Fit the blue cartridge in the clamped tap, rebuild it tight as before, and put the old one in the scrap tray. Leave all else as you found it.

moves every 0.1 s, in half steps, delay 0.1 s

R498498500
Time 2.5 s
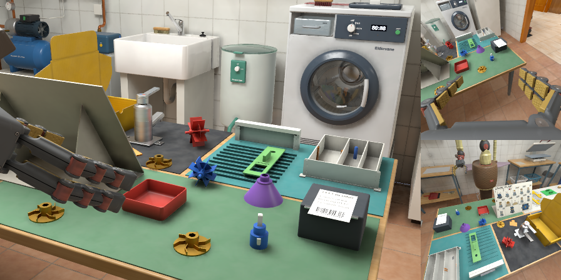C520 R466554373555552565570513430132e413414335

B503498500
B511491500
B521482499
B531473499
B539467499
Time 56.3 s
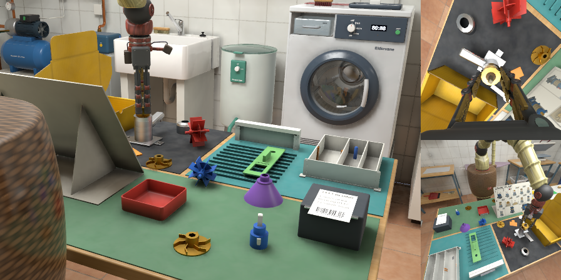C520 R450594581500600500541500409048e428466494

R501490498501384496500
R501494496501424498500
hold
R501498498
R501498498500500500500
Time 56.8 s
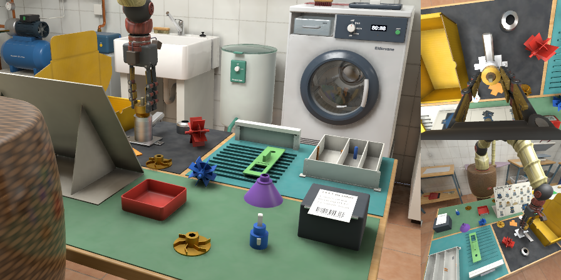C520 R450593581500600501589500454048e428466494

hold
R501496496
R501484496
R501468498
R501446498
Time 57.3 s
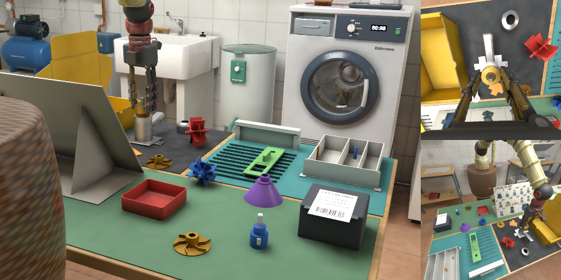C520 R450592581500600501589500454048e428464493

R501430496500502500500
R510422489500516500500
R522432480498536500500
R542466468499566502500
R560500457500592502500
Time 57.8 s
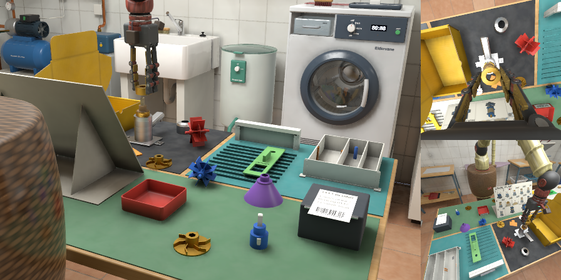C520 R453577579500600500579500439048e429454489

R567520452500606502500
R567524453500606502500
R563536454500602502500
R556552458500592500500
R538570469500564500500
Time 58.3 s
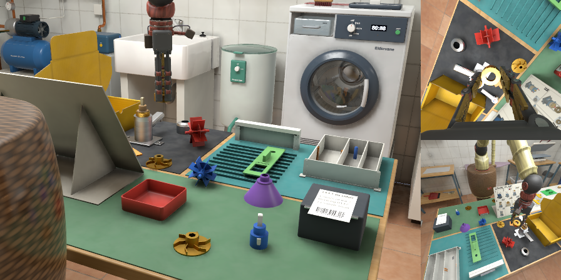C520 R468583569499600500509500400048e437454485

R519580483500536498500
R506588492
R500584498501504498500
R498580499502500500500
R498570499
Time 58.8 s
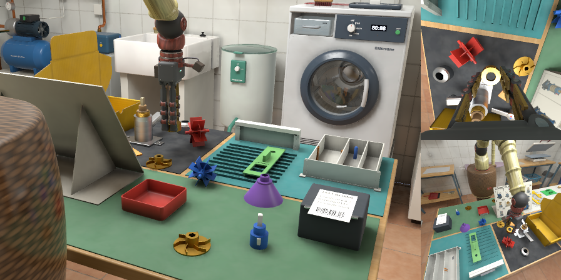C520 R473606565500600499476499403048e442470489

R500552498
R500534498
R498516499
R498508499502500500520
hold
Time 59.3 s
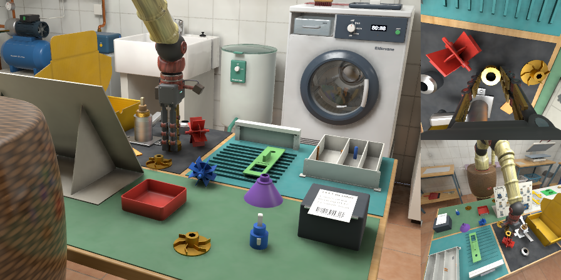C520 R473618565500600500476500403048e443478491

hold
hold
hold
hold
hold
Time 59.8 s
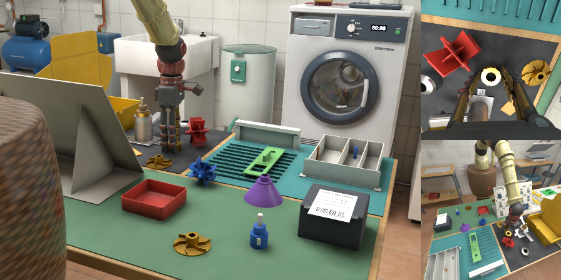C520 R473618565500600500476500403066e443478491

hold
hold
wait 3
R497496497
hold
hold
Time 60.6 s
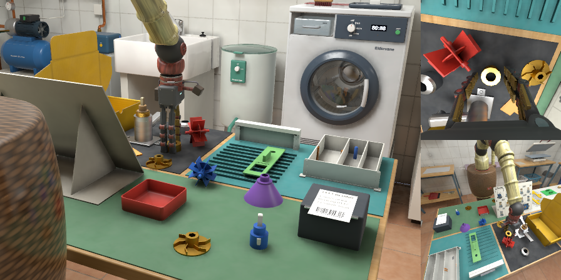C520 R473618565500600500476500403068e443478491

R498496499
hold
R498494499
R499476496
R499452496
R500426498500498500500
R499410496501492498500
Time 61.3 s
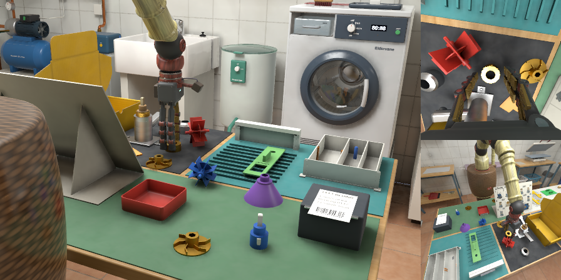C520 R473614565500600501476501403068e443474490

R500402498503474495500
R498400499506454490500
R489402507507440488500
R477406514507432484482
R452422530506424482500
